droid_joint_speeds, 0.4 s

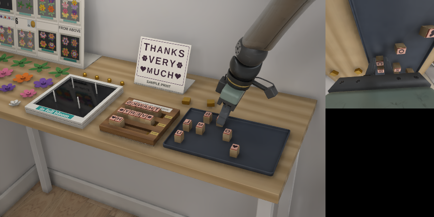R joints 21 33 -7 112 31 23 -56, 527 -216 30, 29 0 -96, -2 100 0, 21. Torso joints 470. Base. Camera 204 720 705, 40 -74 -55, -89 -45 -4

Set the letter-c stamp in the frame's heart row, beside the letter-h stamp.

[-0.10, -0.08, -0.10, -0.03, -0.05, 0.12, 0.08, 1.00, 0.002, 0.000, 0.000, 0.000]
